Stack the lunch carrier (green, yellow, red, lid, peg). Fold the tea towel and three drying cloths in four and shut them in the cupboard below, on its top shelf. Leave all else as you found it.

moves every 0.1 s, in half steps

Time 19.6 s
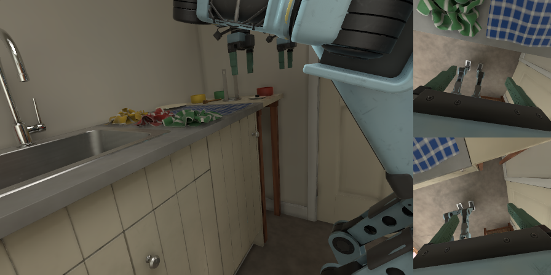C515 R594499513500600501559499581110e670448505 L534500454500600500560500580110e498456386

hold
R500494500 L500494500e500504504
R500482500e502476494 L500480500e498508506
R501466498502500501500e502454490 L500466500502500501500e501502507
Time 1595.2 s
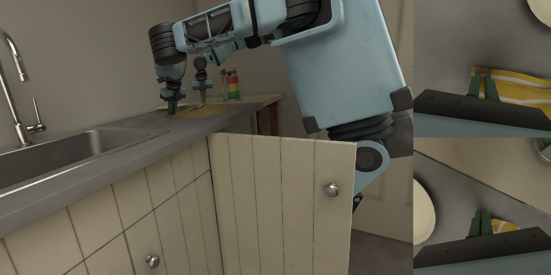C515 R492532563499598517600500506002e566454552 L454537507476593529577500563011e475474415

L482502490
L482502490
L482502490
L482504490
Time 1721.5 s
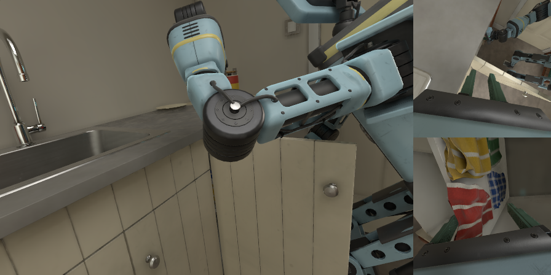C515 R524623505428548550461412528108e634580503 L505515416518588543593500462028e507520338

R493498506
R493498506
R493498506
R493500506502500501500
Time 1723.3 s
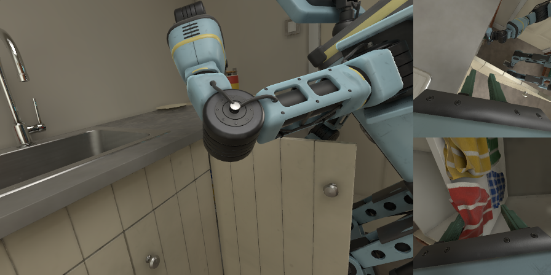C515 R524624505428546551462411526078e634581502 L505515416518588543593500462028e507520338

R503510497500500500491
R505510498
R505510498500500500490
R503510497
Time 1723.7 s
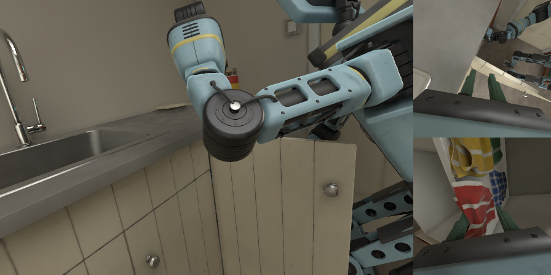C515 R525626504428546551462411526059e635581501 L505515416518588543593500462028e507520338

R504510495500500500490
R503508497
R503508497500500500490
R503510497
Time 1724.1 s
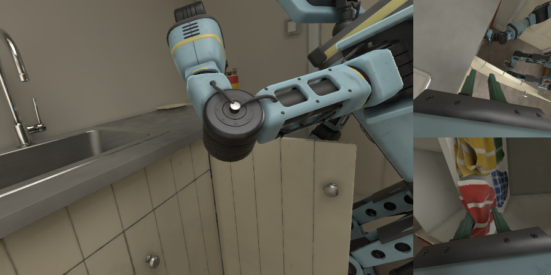C515 R525628504428546551462411526039e635582500 L505515416518588543593500462028e507520338

R504510495500500500490
R503510497
R503510497500500500490
R505510498
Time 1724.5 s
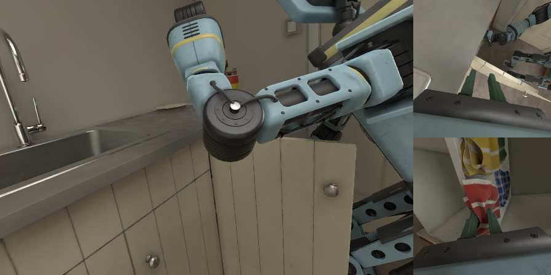C515 R526630503428546551462411526022e636582499 L505515416518588543593500462028e507520338

R505510498498500499490
R505510498
R505510498500500500495
R504510495500500500495
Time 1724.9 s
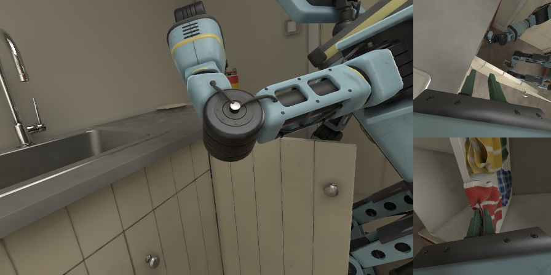C515 R527632503428546551462411527006e636583499 L505515416518588543593500462028e507520338

R506514496
R505514498
hold
hold
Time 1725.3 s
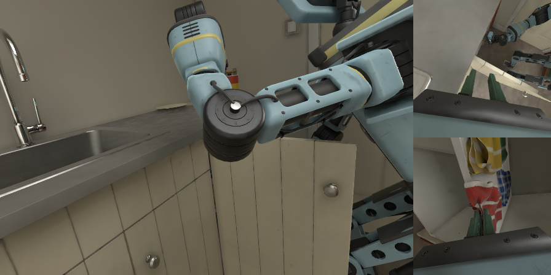C515 R527632502427545552464411526006e636583498 L505515416518588543593500462028e507520338

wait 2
R505510498
R505508498
R505504498
R505498498
